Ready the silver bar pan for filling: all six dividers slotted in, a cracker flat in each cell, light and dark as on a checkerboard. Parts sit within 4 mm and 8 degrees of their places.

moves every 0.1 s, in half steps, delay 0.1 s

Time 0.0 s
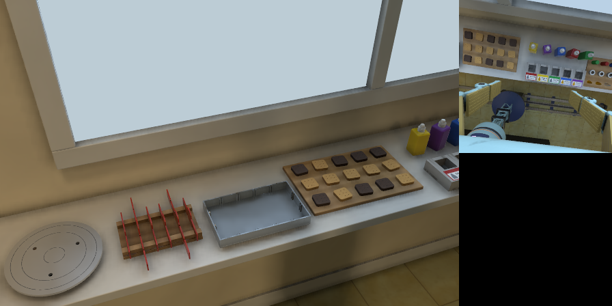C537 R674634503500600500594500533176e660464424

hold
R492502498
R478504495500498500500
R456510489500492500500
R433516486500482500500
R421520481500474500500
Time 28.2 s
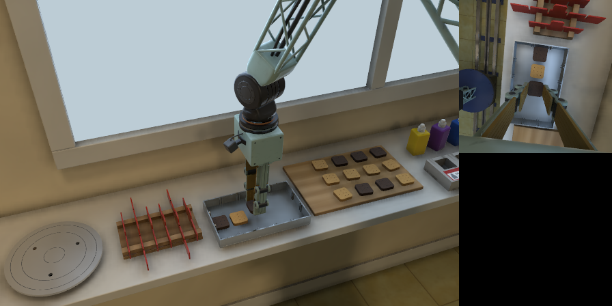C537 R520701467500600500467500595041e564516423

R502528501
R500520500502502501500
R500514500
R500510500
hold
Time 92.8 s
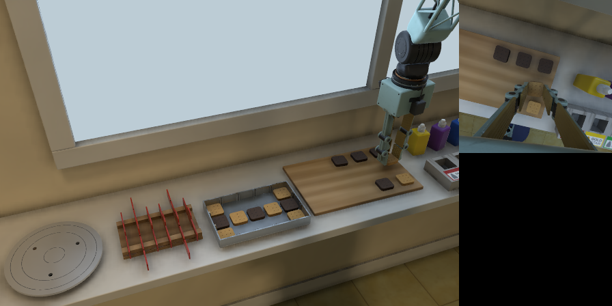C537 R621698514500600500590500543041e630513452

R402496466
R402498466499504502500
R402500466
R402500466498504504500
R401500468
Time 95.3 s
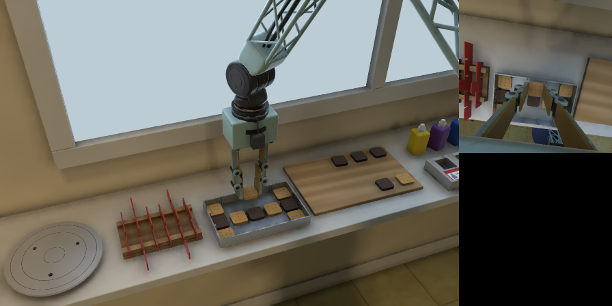C537 R516699478500600500594500533041e564520428

R501514498
R500524500
R502530501500502500500
R502526501
R500520500
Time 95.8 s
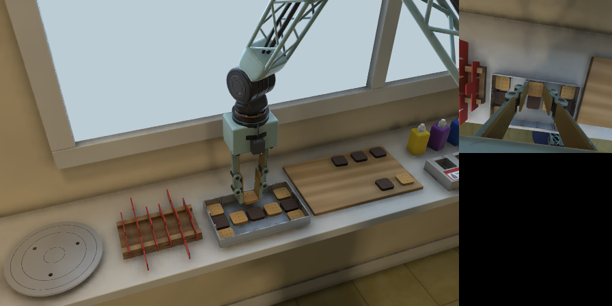C537 R516704478500600500595500532041e562522430

R500514500
R500510500
R500504500
hold
hold
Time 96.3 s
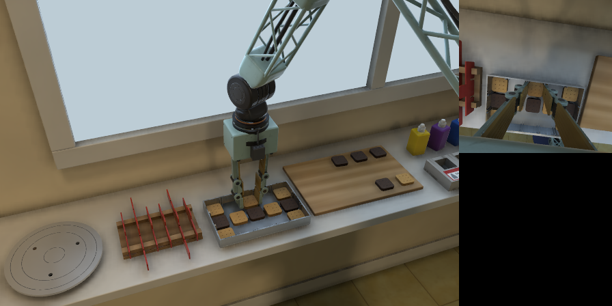C537 R516707478500600500595500532041e561525431

R500500500500500500505
hold
hold
hold
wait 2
R500486500
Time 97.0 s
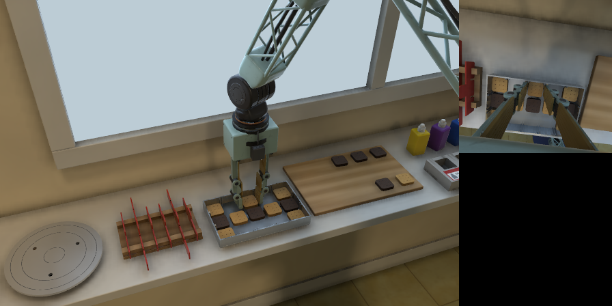C537 R516707478500600500595500532046e561525431

R500470500500500500505
R506456501
R517452502
R548460508
R579476514
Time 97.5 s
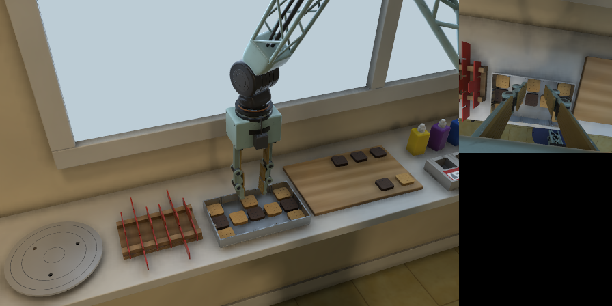C537 R519698479500600500595500532051e565519428

R599492518
R606498520500502500500
R607500521
R608500519499502497500
R608500519
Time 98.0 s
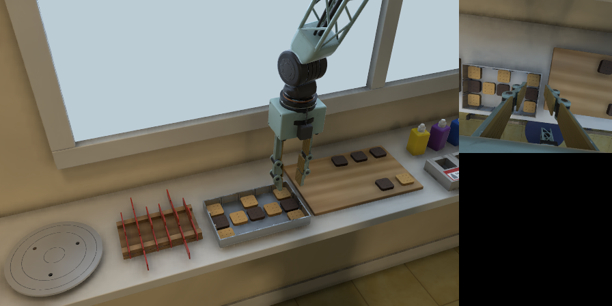C537 R547696484498600500595502531051e582512431

R607500521500502496500
R608500519500502496500
R608500519500502496500
R608502519500502496500
R607500521
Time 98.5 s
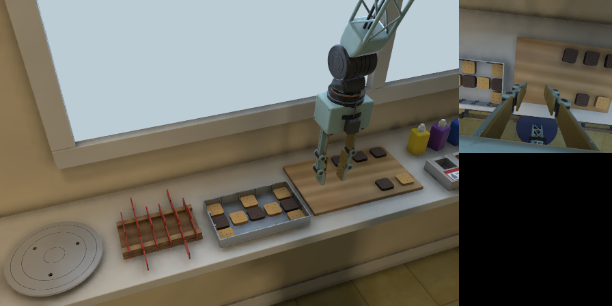C537 R576696489498600500596502530051e600508437

R607500521500502496500
R609500522
R609500522500502496500
R608502519
R608502519500502496500
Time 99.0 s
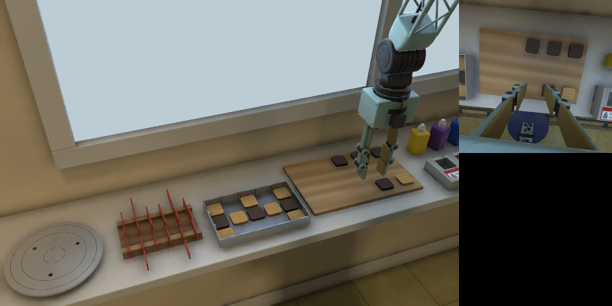C537 R606696495498600500596502528051e619506442

R606504520
R593512517
R573520513
R542524507
R514520503
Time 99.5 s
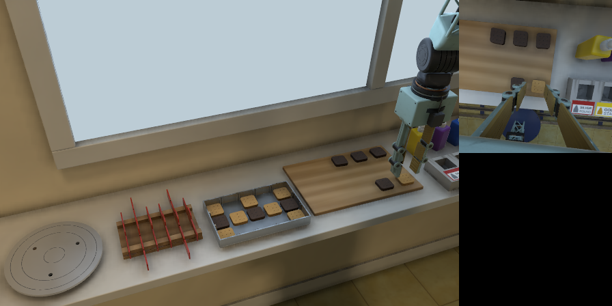C537 R630699499498600500596502527051e635508447

R499514502
hold
hold
hold
R500506500
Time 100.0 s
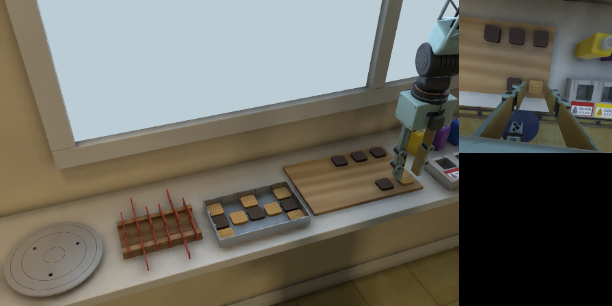C537 R631701499500600500596500527051e636510449

R502514501
R502518501
R500518500
R500514500
R500510500
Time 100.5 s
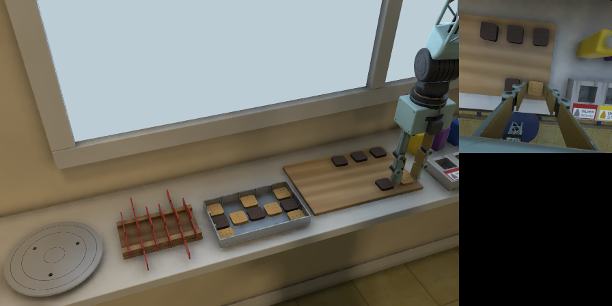C537 R631705499500600500596500527051e635512452

R500504500
hold
hold
R500500500500502500488
hold
hold
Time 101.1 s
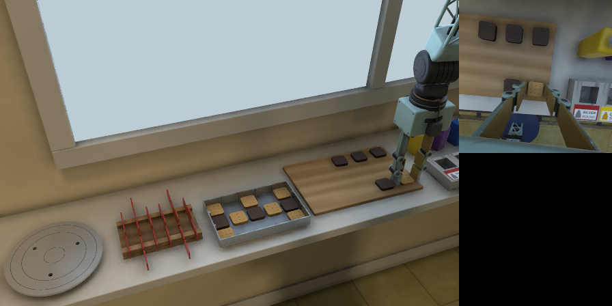C537 R631706499500600500596500527051e635513453

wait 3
R500500500500500500497
hold
hold
R500488500
R496474498
R482458492
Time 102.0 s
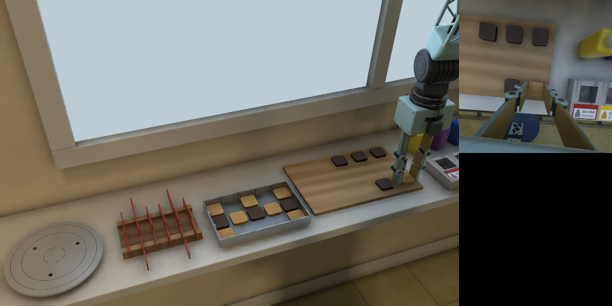C537 R631704499500600500596500526041e635512452

R460454485
R433464472500498500500
R414482466
R405494461
R404498458499498502500
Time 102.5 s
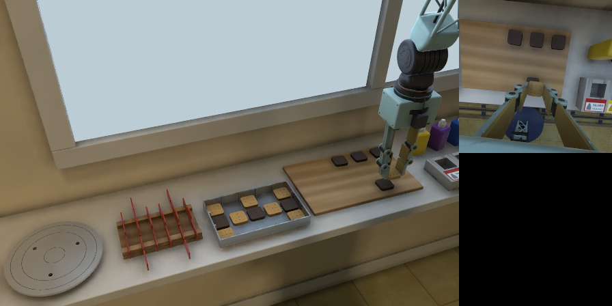C537 R615695493501600501596499527041e627505442

R403500460
R403502460498498504500
R403502460
R403500460498498504500
R403500460
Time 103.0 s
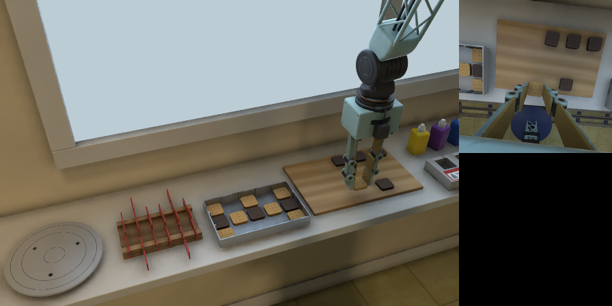C537 R588695482501600501596499528041e608504435

R404500458498496504500
R404502458
R403502460
R402502462498498504500
R403500460
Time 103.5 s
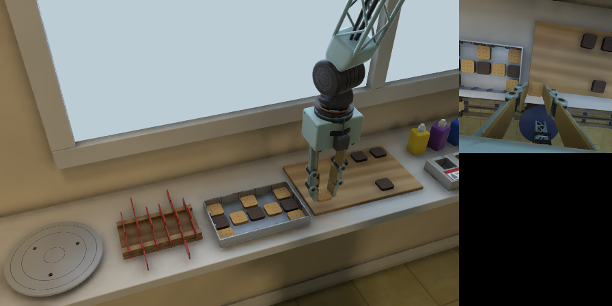C537 R562695471502600501595498530041e591504428

R401500459498498504500
R401502459
R402502462498498504500
R407504462
R418508466
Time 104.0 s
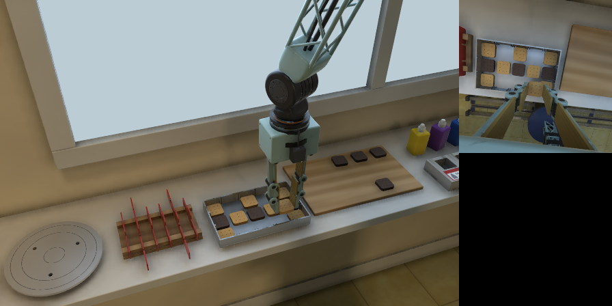C537 R536695460502600501595498532041e575507419

R435512473
R462516486
R487518495
hold
hold
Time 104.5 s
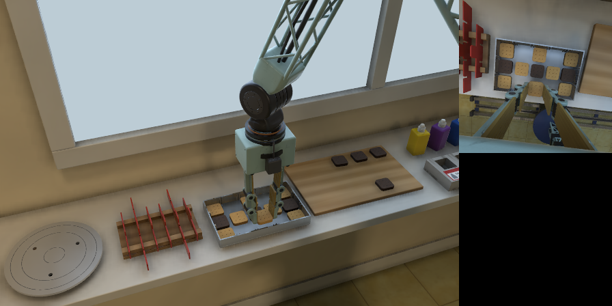C537 R524699455501600501595499532041e565511416

R500500500
hold
hold
R500504500
R500512500
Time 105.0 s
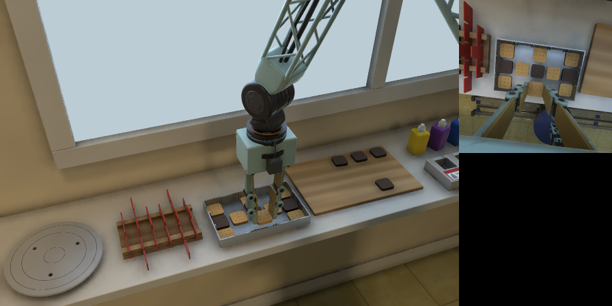C537 R524699455500600500595500532041e565511416

R500524500
R500532500
R500530500
R500522500
R500512500
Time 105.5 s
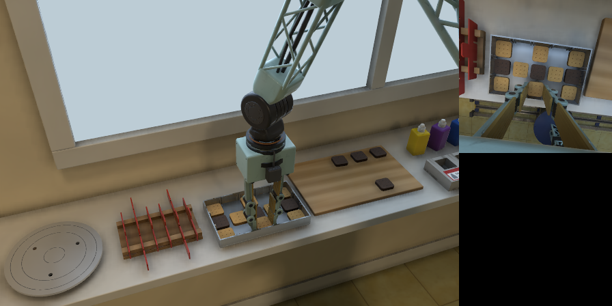C537 R524706455500600500595500532041e562515419

R500510500
hold
hold
R500502500500500500504
hold
hold
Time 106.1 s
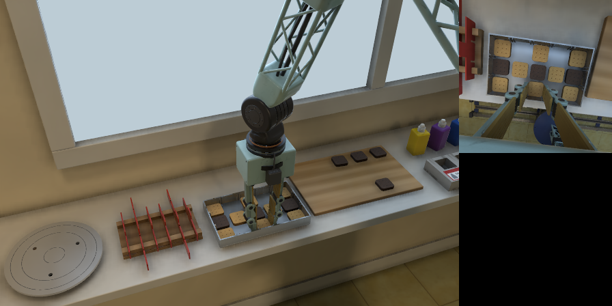C537 R524707455500600500595500532041e561516420

hold
hold
hold
R500484500
R500470500500500500506
R504456505
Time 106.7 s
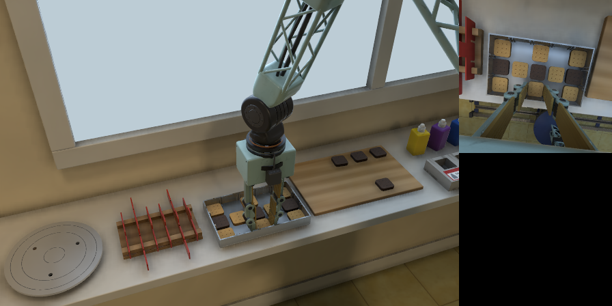C537 R524706455500600500595500532045e562516420

R513452514
R535460535
R555478558
R568492572498504499500
R574496577
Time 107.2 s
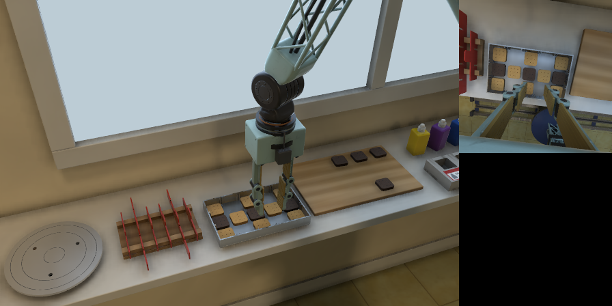C537 R531696463500600500595500532051e572509420

R576500581500504500500
R576502581501506498500
R577502579
R576502578504504497500
R576500581504504497500
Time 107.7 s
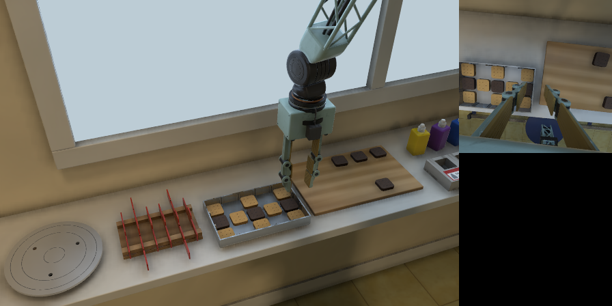C537 R552696484499600499596501528051e586511433

R576500578504504497500
R575500580504506497500
R577500579
R576502581502504496500
R573504579502504496500
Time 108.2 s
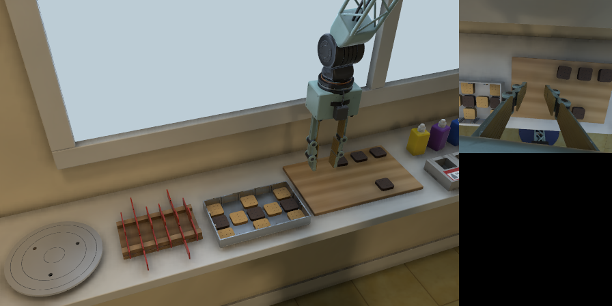C537 R573696506499600499597501524051e600514445

R563510567504504497500
R551518553
R528522532
R510522510
R500512500
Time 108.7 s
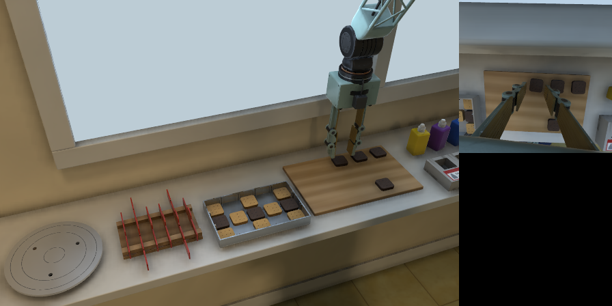C537 R588699522499600499598501522051e610520455

hold
hold
hold
R498508499
R497514501
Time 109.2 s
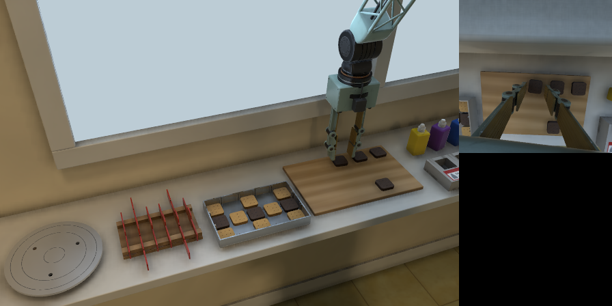C537 R588700522500600500598500522051e609521455

R499520502
R500520500
R500516500
R500510500
R500504500
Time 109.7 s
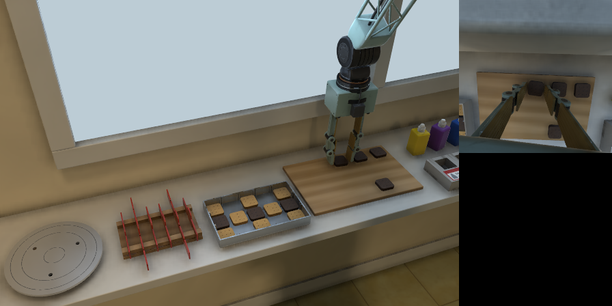C537 R588705522500600500598500522051e608523458

hold
hold
R500500500500500500488
hold
hold
hold
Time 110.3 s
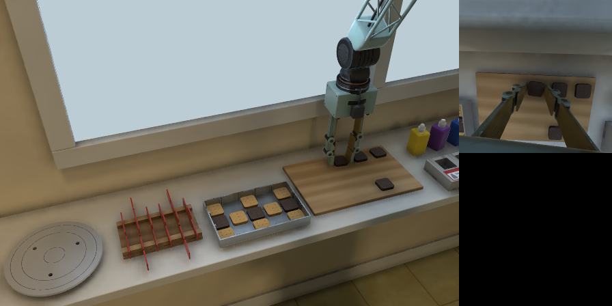C537 R588706522500600500598500522050e608524458

hold
hold
R500500500500500500497
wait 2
R500486500
R496472498
R482458488
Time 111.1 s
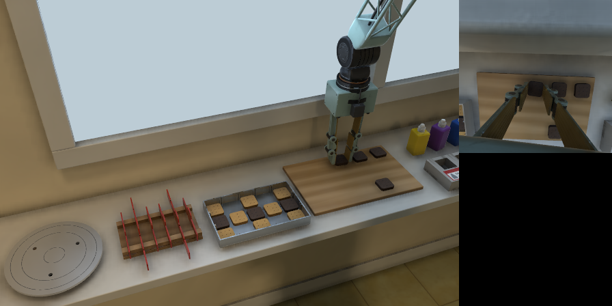C537 R588704522500600500598500522041e608523457

R462456474
R438464459498498499500
R419482448498494499500
R412496444
R412498440499494502500
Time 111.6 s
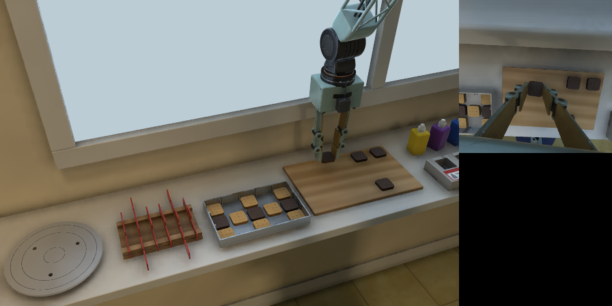C537 R572695512501600500597499524041e601516448

R411500442499494502500
R411500442499494502500
R411500442497494501500
R413500443496494503500
R413502443498494504500
